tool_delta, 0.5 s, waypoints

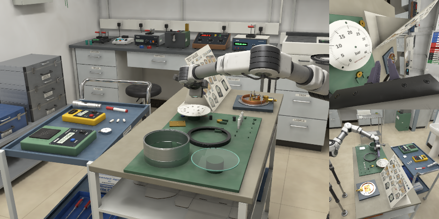R 164 472 1531, 37 51 78, 11 -86 50, 21. Base. Camera 632, -1 35 94, 100 2 0

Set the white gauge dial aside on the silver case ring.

R521452421486530497500 B500500500
